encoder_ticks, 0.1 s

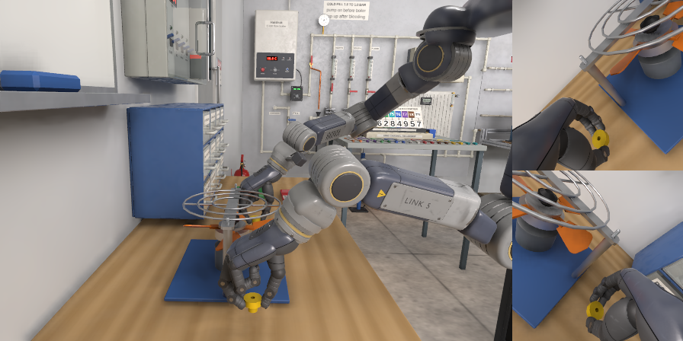R joints 55 56 -101 91 31 -52 43, 528 -177 50, 0 0 -100, 98 17 0, 20, tips 15 29 124, 24 63 125, 6 64 125, -10 43 56, -22 42 51. L joints -26 16 37 92 4 -70 -22, 525 197 51, 0 0 -100, -99 17 0, 20, tips 15 -30 124, 24 -65 125, 6 -64 125, -10 -43 56, -22 -42 51. Torso joints 536. Base. Camera 521 693 359, 1 -98 -21, -100 -1 2
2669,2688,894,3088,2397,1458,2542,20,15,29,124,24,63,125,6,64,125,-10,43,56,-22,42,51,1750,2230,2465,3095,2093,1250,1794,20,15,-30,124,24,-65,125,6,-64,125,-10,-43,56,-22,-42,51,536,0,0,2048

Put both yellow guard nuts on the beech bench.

2669,2667,881,3063,2375,1483,2542,5,16,44,120,22,55,123,6,56,122,-10,43,56,-22,42,51,1748,2214,2468,3071,2105,1287,1790,5,17,-53,116,22,-53,122,6,-53,121,-10,-43,55,-21,-41,52,536,0,0,2048
